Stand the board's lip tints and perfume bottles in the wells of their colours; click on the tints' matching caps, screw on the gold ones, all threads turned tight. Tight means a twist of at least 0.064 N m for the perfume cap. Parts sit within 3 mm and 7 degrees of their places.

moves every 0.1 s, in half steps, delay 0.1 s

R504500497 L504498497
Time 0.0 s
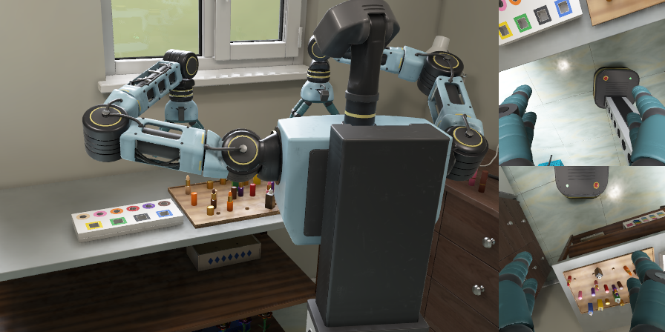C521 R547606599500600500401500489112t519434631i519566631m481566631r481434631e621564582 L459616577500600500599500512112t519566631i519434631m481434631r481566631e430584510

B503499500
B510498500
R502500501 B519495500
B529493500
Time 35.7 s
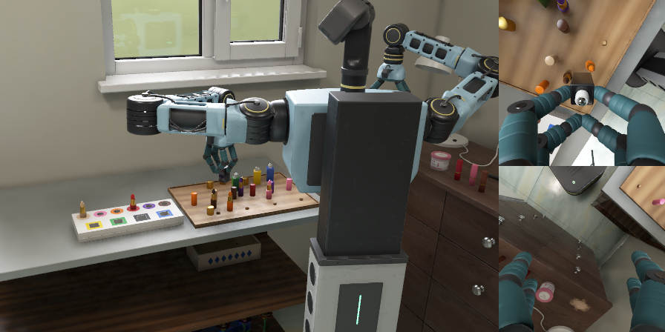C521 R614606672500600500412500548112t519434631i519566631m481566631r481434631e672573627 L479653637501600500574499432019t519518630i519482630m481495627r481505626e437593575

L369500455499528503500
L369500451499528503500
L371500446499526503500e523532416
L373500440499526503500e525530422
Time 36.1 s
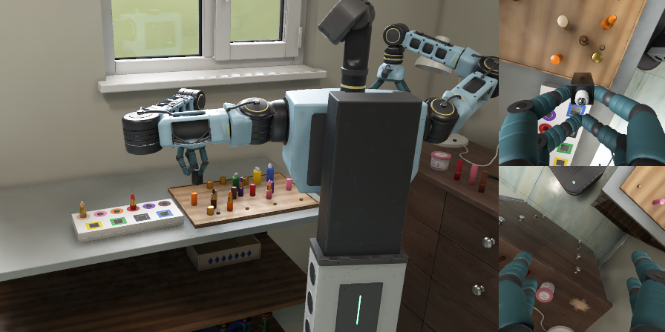C521 R614606672500600500412500548112t519434631i519566631m481566631r481434631e672573628 L458653630501600500562500422019t519518630i519482630m481495627r481505626e439599557

L375500437499524503500e526528433
L378502433499524503500e526522442
L380508432499522503500e525518449
L384518431499520503500e522510457
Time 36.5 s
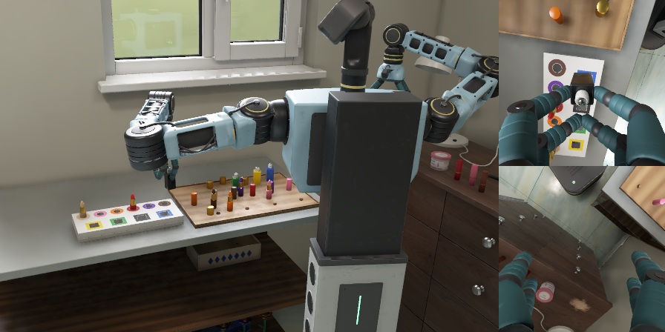C521 R614606672500600500412500548112t519434631i519566631m481566631r481434631e672573628 L435653620500600500550500413019t519518630i519482630m481495627r481505626e444605543

L400540437499516503500e519508465
L418560448499512503500e515510475
L445572464499508503500
L473574480
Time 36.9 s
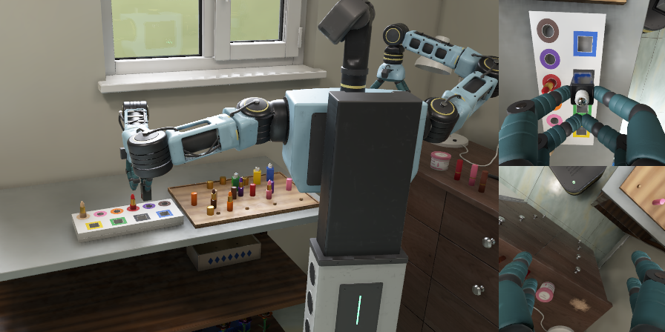C521 R614606672500600500412500548112t519434631i519566631m481566631r481434631e672573628 L421661611500600500543500410019t519518630i519482630m481495627r481505626e446606539

L489560490
L497542495
L500522496
hold
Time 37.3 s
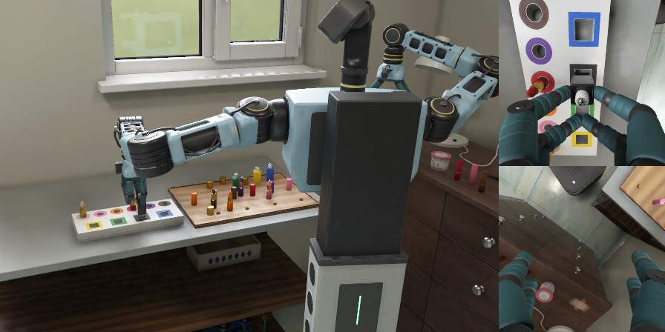C521 R614606672500600500412500548112t519434631i519566631m481566631r481434631e672573628 L420669610500600500542500409019t519518630i519482630m481495627r481505626e446606539

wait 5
L504498498
hold
hold
L502498499
hold
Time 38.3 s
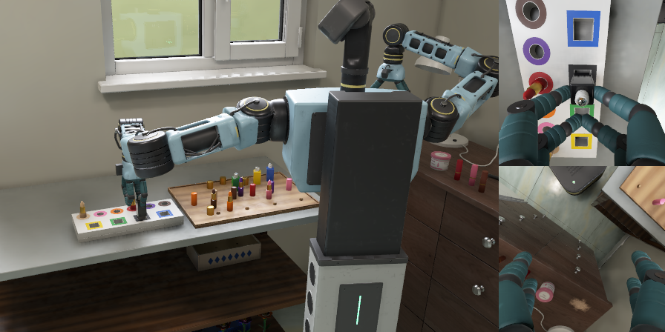C521 R614606672500600500412500548112t519434631i519566631m481566631r481434631e672573628 L420670610499600500542500409019t519518630i519482630m481495627r481505626e446606539

hold
L502500499
L502504499500502500500
L504508498
L504512498
L502512499
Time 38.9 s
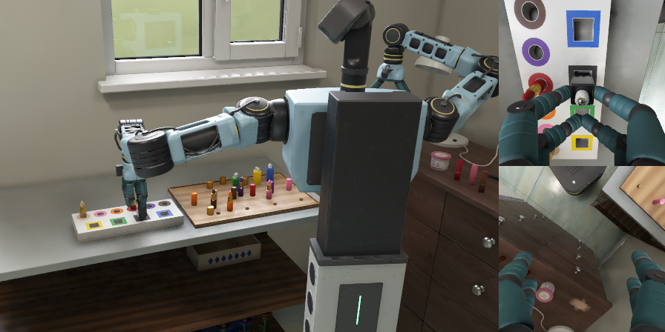C521 R614606672500600500412500548112t519434631i519566631m481566631r481434631e672573628 L420671610500600500542500409019t519518630i519482630m481495627r481505626e446606539

L502512499
L502512499
L502512499
L501512497
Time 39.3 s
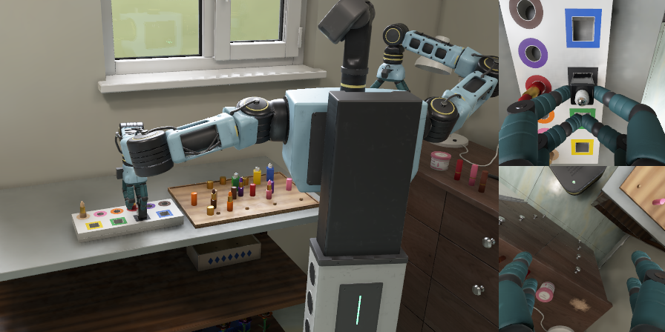C521 R614606672500600500412500548112t519434631i519566631m481566631r481434631e672573628 L420673610500600500542500409019t519518630i519482630m481495627r481505626e446606539

L501512497t500480492i500532483
L502514499
L502514499
L502510499
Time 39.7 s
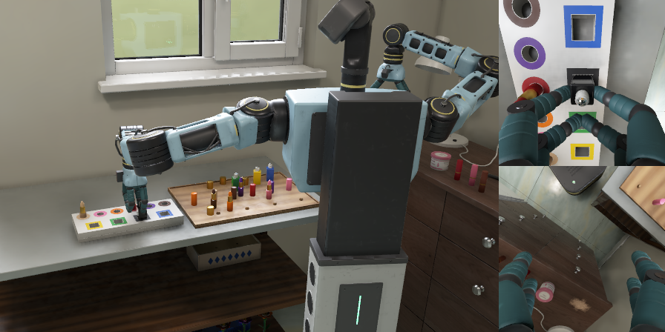C521 R614606672500600500412500548112t519434631i519566631m481566631r481434631e672573628 L420675610500600500542500409019t519518630i519483630m481495627r481505626e446606540

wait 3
L502502499t500490497i500517494m500509496r500491496
Lt501500500i500500501m500499500r500499500
Lt500502500i500498500m500498500r500502500
L501500497t500504500i500496500m500496500r500504500
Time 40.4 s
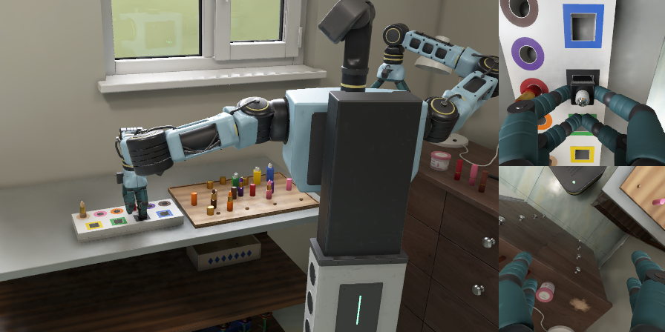C521 R614606672500600500412500548112t519434631i519566631m481566631r481434631e672573628 L420676610500600500542500409022t519520630i519481631m481493627r481506627e446605540

L501498497t500506500i500494499m500489501r500511501
L501488497t500507500i500493500m500486503r500514503
L504456498t500503500i500496500m500487503r500513503e504504494
L511426504t500497501i500502501m500493503r500507503e504504494
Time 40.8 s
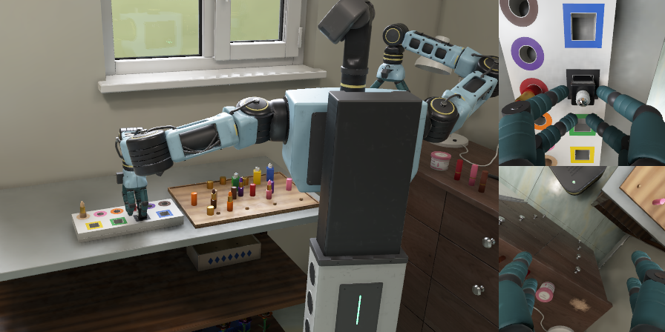C521 R614606672500600500412500548112t519434631i519566631m481566631r481434631e672573628 L420676610500600500542500409033t519526630i519476631m481485628r481515628e446605540

L538418520500496500500t500495500i500508499m500505500r500495500e499502503
L569428538500494500500t500497500i500503500m500499501r500501501e492498515
L596448554500490500500t500494498i500509497m500508498r500492498e484490527
L610466561500488500500t500499501i500498501m500497501r500504501e478488543
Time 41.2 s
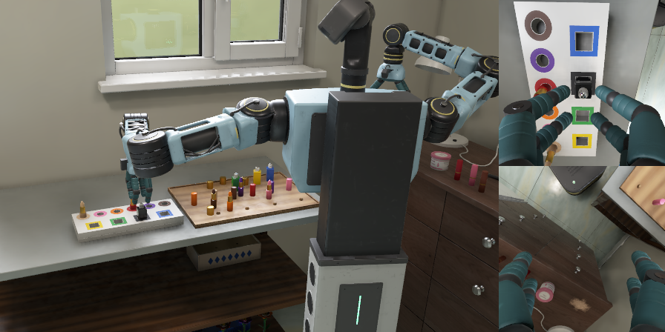C521 R614606672500600500412500548112t519434631i519566631m481566631r481434631e672573628 L425665613499600500543500410027t519523631i519480631m481481630r481518630e446606540

L616482565499484498500t500500501i500498501e474484552
L619492566499484498500m500495501e471480565
L619498566501482497500e471476580
L621502565501484497500r500501500e472470586
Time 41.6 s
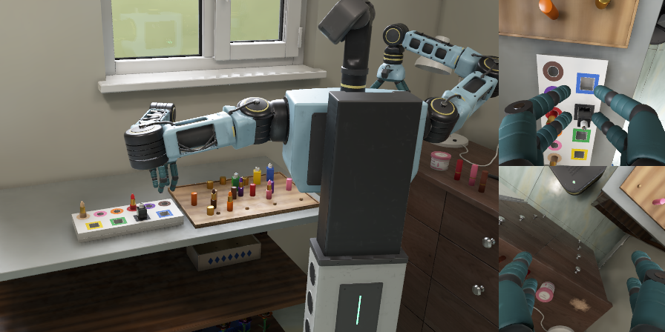C521 R614606672500600500412500548112t519434631i519566631m481566631r481434631e672573628 L442661624499600500550500413026t519522631i519479631m481479631r481521631e442603547

L618506564502484499500e475466598
L615512561502486499500
L600520553501488497500
L580524544501490497500
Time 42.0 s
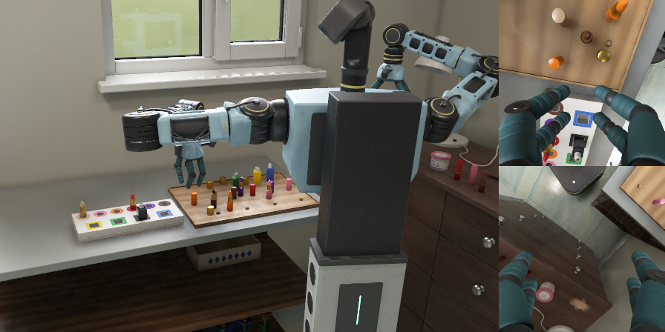C521 R614606672500600500412500548112t519434631i519566631m481566631r481434631e672573628 L463662636499600500558500419027t519522631i519479631m481478631r481522631e437597566

L556524529
L534522517
hold
hold
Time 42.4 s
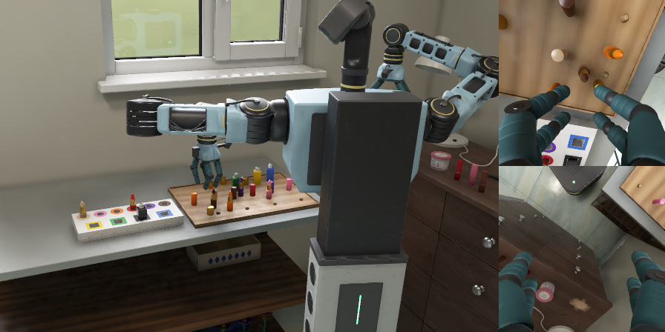C521 R614606672500600500412500548112t519434631i519566631m481566631r481434631e672573628 L471666640500600500561500421027t519522631i519479631m481478631r481522631e437595574

hold
hold
L501534497t500499500i500501500
L503562496t500495498i500507498m500507498r500493498
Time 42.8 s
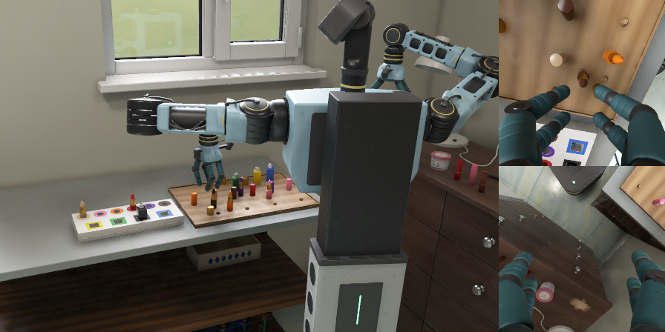C521 R614606672500600500412500548112t519434631i519566631m481566631r481434631e672573627 L472667641500600500561500421027t519522631i519479631m481478631r481522631e437594575

L503566496t500495500i500505500m500505500r500496500
L503548496t500494500i500506500m500507500r500493500
L501526497t500493498i500511497m500510497r500490497
Lt500496500i500503500m500503500r500498500
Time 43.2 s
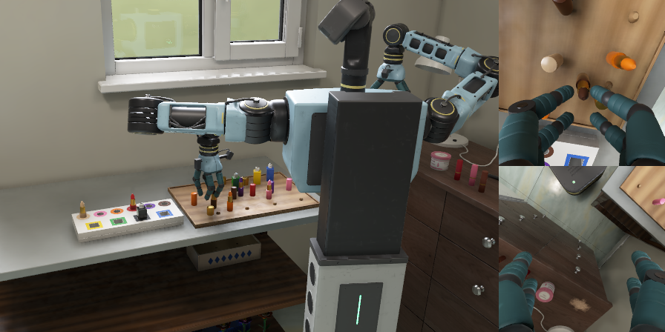C521 R614606672500600500412500548112t519434631i519566631m481566631r481434631e672573627 L472676641500600500561500421017t519517631i519484631m481483631r481517630e437595578

Lt500501501i500499501m500503501r500497501
Lt500502501
Lm500502501r500498501
Lt500495498i500507498m500505498r500495498
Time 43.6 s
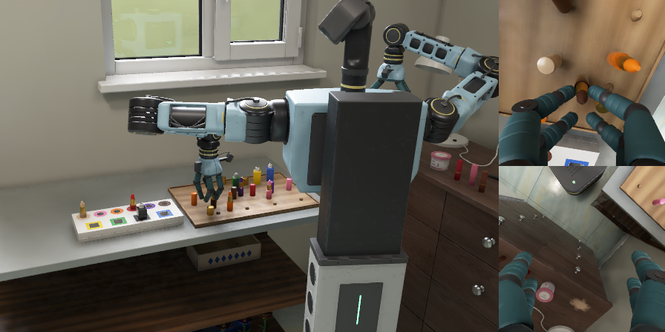C521 R614606672500600500412500548112t519434631i519566631m481566631r481434631e673573627 L472677641500600500561500421014t519515631i519485631m481488631r481513631e437595578

Lt500487495i500518492m500515492r500485493
Lt500499500i500501500m500500501r500499500
Lt500495498i500510496m500506498r500494498
Lt500488495i500520491m500515493r500485493
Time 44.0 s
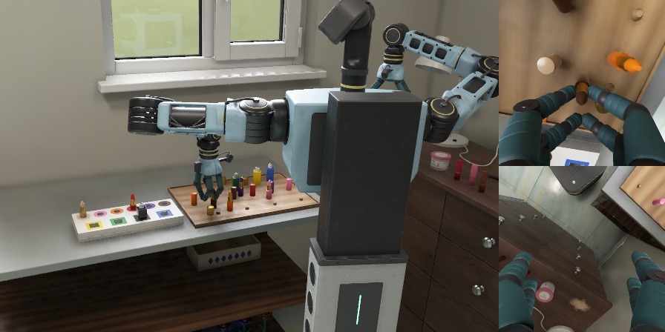C521 R614606672500600500412500548112t519434631i519566631m481566631r481434631e672573627 L472677641500600500561500421010t519513630i519487631m481494629r481507629e437595578

Lt500483491i500528484m500524485r500477486
Lt500483492i500527485m500522486r500479487
Lt500483492i500527485r500479487
hold
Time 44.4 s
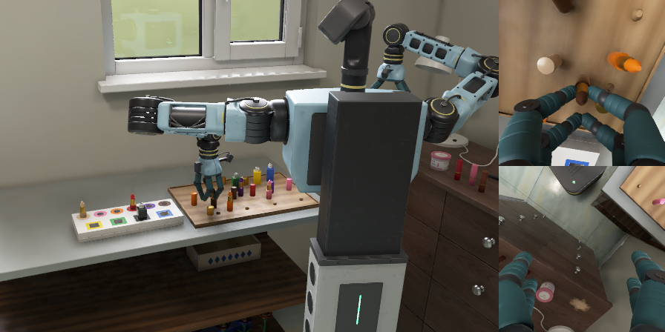C521 R614606672500600500412500548112t519434631i519566631m481566631r481434631e672573627 L472677641500600500561500421008t519512630i519488631m481495629r481505629e437595578

hold
L501462497
L501424497
L496392497
L484382494
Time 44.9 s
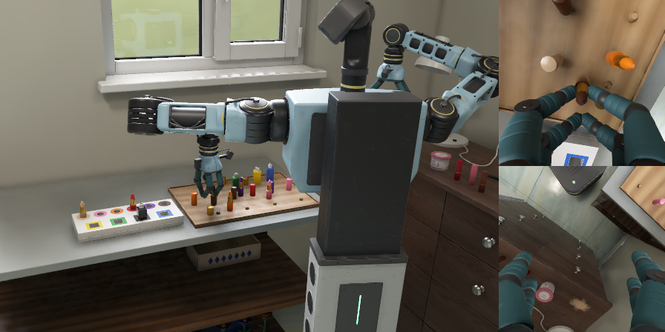C521 R614606672500600499412500548112t519434631i519566631m481566631r481434631e672573627 L472671641500600500561500421008t519512630i519488631m481495629r481505629e437595575

L451396490
L418420485
L391448480498498501500
L374472477
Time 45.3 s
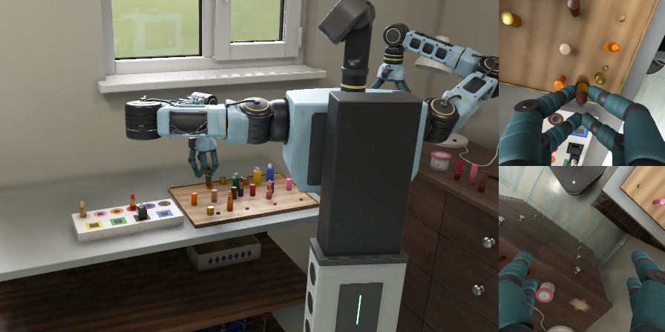C521 R614606672500600500412500548112t519434631i519566631m481566631r481434631e672573627 L466656640500600501561500421008t519512630i519488631m481495629r481505629e437595568

L369492475
L369510475
L386538478e506512475
L407562481501498502500e504512485
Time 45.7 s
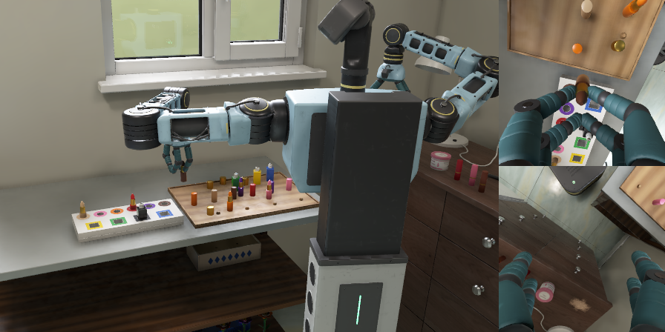C521 R614606672500600500412500548112t519434631i519566631m481566631r481434631e673573628 L443654636501600500561500421008t519512630i519488631m481495629r481505629e438598559

L440574486
L469574490
L489560494
L498542496
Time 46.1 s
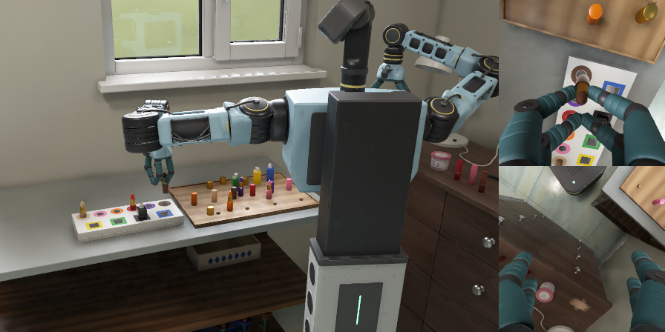C521 R614606672500600500412500548112t519434631i519566631m481566631r481434631e673573628 L434665634501600500562500422008t519512630i519488631m481495629r481505629e438599559

hold
L501510497
hold
hold
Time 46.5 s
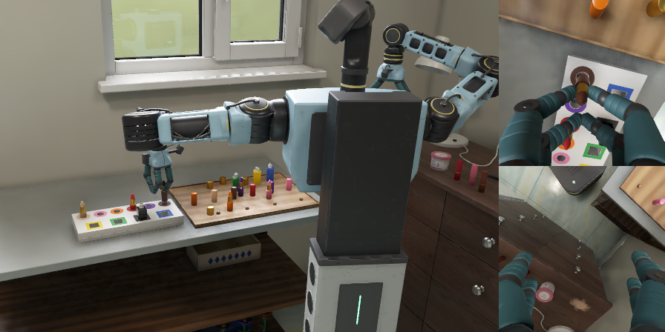C521 R614606672500600500412500548112t519434631i519566631m481566631r481434631e673573628 L434669634500600500562500422008t519512630i519488631m481495629r481505629e438599559

hold
hold
L502502499
L500506500
L500510500
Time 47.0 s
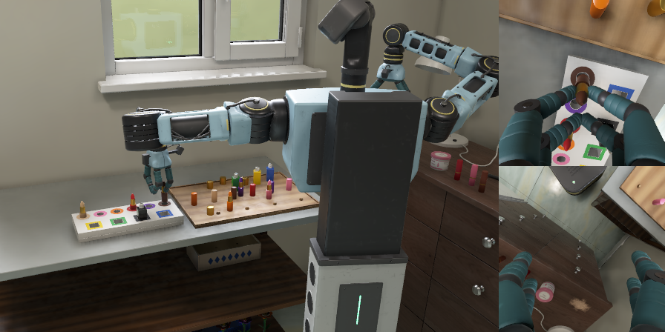C521 R614606672500600500412500548112t519434631i519566631m481566631r481434631e673573628 L434670634500600500562500422008t519512630i519488631m481495629r481505629e438599559

L502510499
L502512499
L502512499
L501512497
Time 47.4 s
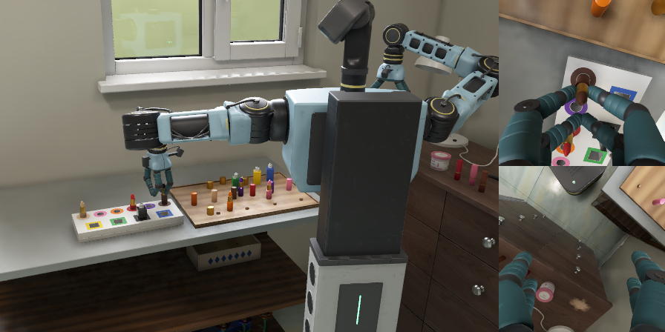C521 R614606672500600500412500548112t519434631i519566631m481566631r481434631e673573628 L434672634500600500562500422008t519512630i519488631m481495629r481505629e438598560

L501510497
L502510499
L502512499
L502512499
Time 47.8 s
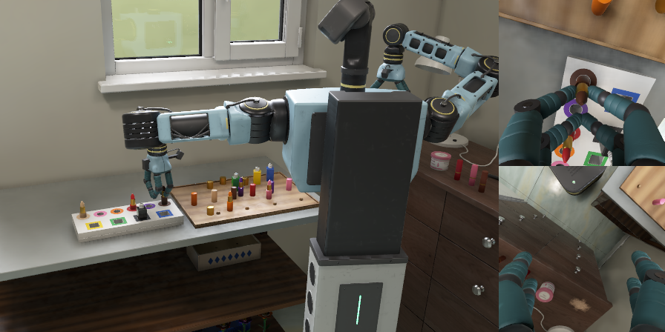C521 R614606672500600500412500548112t519434631i519566631m481566631r481434631e673573628 L434674635500600500562500422008t519512630i519488631m481495629r481505629e438598561

L501512497t500484493i500528484
L501510497
L501510497
hold
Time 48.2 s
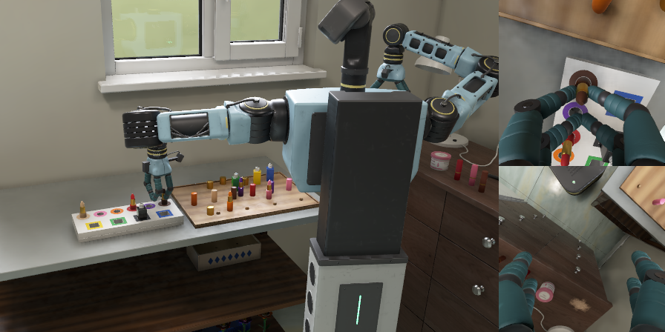C521 R614606672500600500412500548112t519434631i519566631m481566631r481434631e673573628 L434676634500600500562500422008t519513630i519488630m481495629r481505629e438598561

L502504499
hold
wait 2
Lt500492497i500515493m500512494r500489494
L501500497t500499500i500499500m500500501r500500501
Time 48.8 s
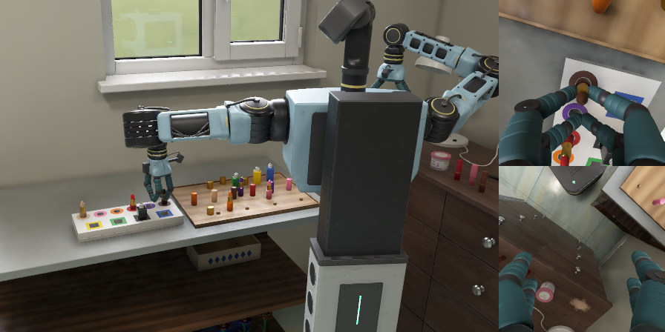C521 R614606672500600500412500548112t519434631i519566631m481566631r481434631e672573628 L434676634500600501562500422009t519513630i519488631m481494629r481506629e438598561

Lt500502500i500498500m500498500r500502500
L501498497t500504500i500496500m500496500r500504500
L502496499t500506500i500494500m500491500r500509500
L502486499t500507500i500494500m500490501r500510501
L504456498t500503500i500496500m500491501r500509501
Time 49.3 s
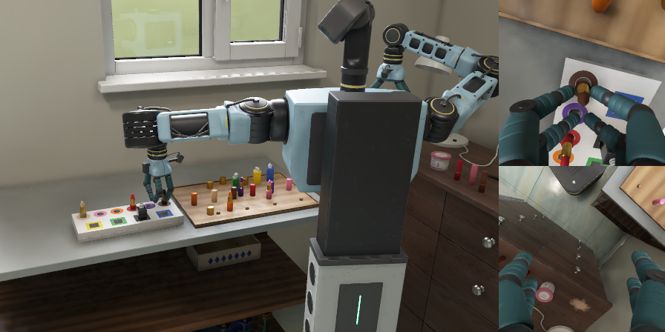C521 R614606672500600500412500548112t519434631i519566631m481566631r481434631e673573628 L434676634500600500562500422021t519519630i519482631m481487630r481514630e438598561

L513424499t500502501i500496500m500492501r500508501
L547418500t500501501
L586428504498502501500
L617452505m500498500e499500512
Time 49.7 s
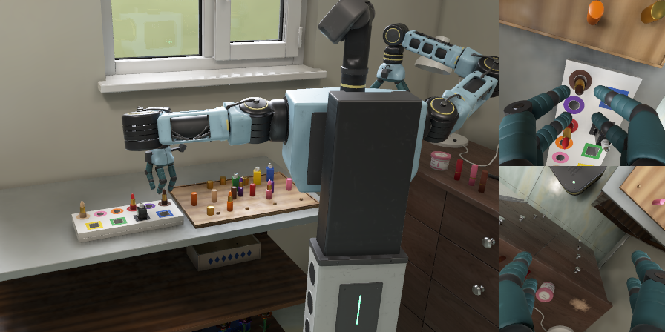C521 R614606672500600500412500548112t519434631i519566631m481566631r481434631e673573628 L437666635500600501562501422027t519522631i519479631m481480631r481520630e438598559

L633470506498504501500
L641486505
L643494504499504498500
L643504504
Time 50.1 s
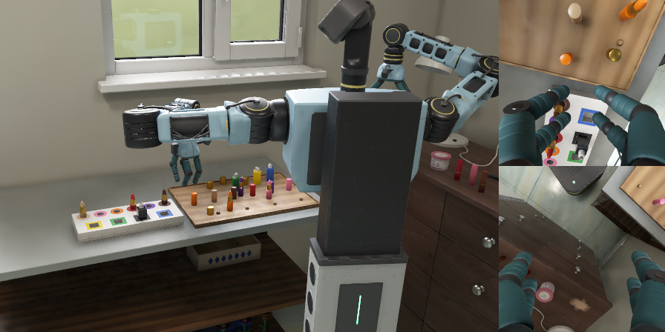C521 R614606672500600500412500548112t519434631i519566631m481566631r481434631e672573628 L458661636499600500561501421027t519522631i519478631m481479631r481521630e438598562

L637512504
L619520504501502497500
L598524501501502497500
L566526500
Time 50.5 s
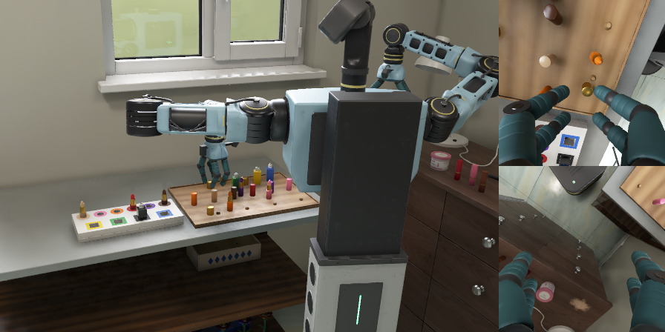C521 R614606672500600500412500548112t519434631i519566631m481566631r481434631e673573628 L478663637499600500560501420027t519522631i519478631m481478631r481521630e437594573

L540522497
L521516497
hold
hold
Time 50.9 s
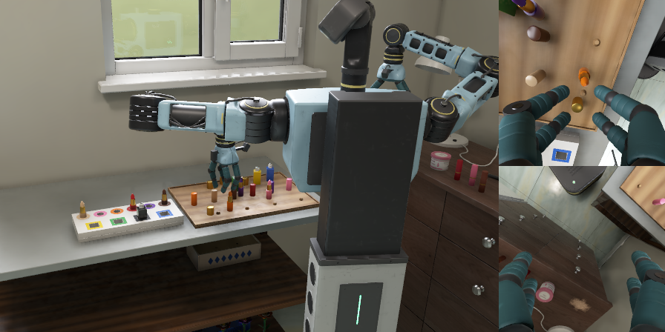C521 R614606672500600500412500548112t519434631i519566631m481566631r481434631e673573627 L485667637500600500559500420027t519522631i519478631m481478631r481521630e438594580

hold
hold
L503532496t500497499i500503499m500503499r500498499
L503560496t500492497i500511497m500511497r500490497
L502566495t500489500i500510501m500510501r500491501
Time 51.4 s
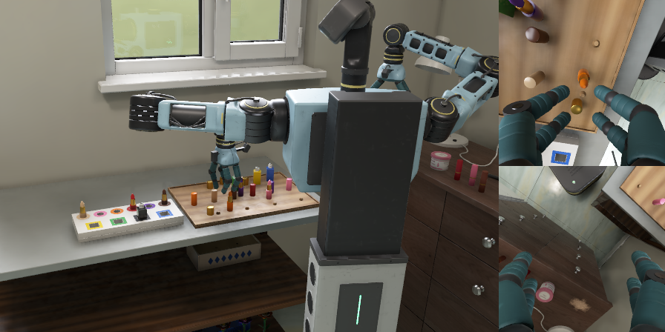C521 R614606672500600500412500548112t519434631i519566631m481566631r481434631e673573627 L485669637500600500559500419025t519520631i519479630m481480630r481520630e438594581

L502548495t500497501i500503501m500502501r500497501
L501526497t500495498i500509497m500508497r500492497
Lt500492496i500513494m500512494r500488495
Lt500490496i500515493m500514494r500486494
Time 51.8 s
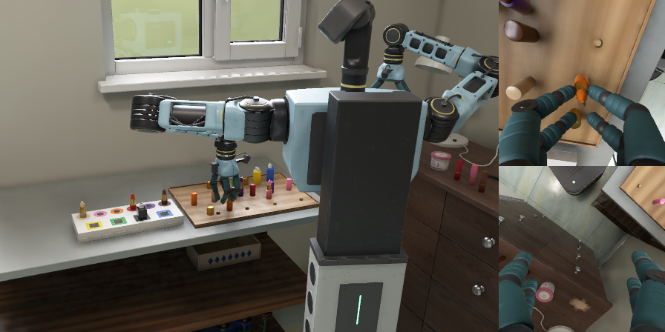C521 R614606672500600500412500548112t519434631i519566631m481566631r481434631e673573627 L486677637500600500559500419012t519514630i519486631m481487630r481513630e438595583

Lt500490497i500515494m500510496r500490496
L501500497t500490497i500516494m500509497r500491497
Lt500489496i500517493m500510496r500490496
Li500519492m500511495r500489495
Lt500488495i500520491m500512494r500488494
Lt500487494i500521490m500513493r500487493
Lt500486494i500522489m500514492r500486492
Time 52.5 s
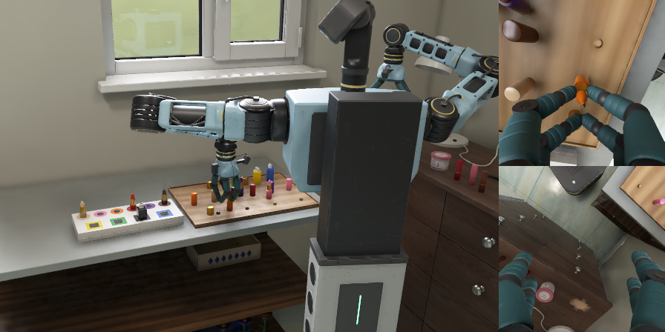C521 R614606672500600500412500548112t519434631i519566631m481566631r481434631e673573628 L486677637500600500559500419009t519512630i519487630m481495627r481506628e438595583

L501494497t500485493i500523488m500515491r500485491
L501464497i500524487m500516491r500484491
L499426498t500484492i500525486m500517490r500483490
L492394497
L479382492
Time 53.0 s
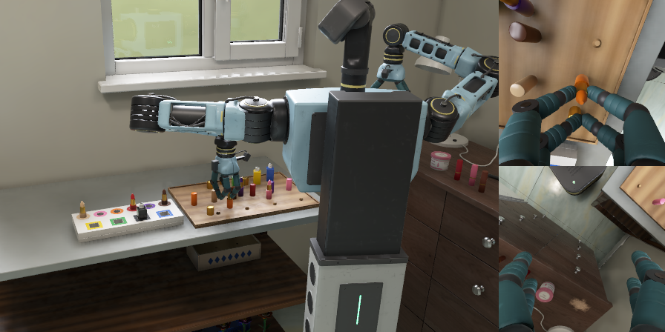C521 R614606672500600499412500548112t519434631i519566631m481566631r481434631e673573627 L486670637500600500559500420008t519512629i519487630m481495627r481506627e438594580

L445396486
L411422480498502501500
L384452473
L369472471498502501500e510530409
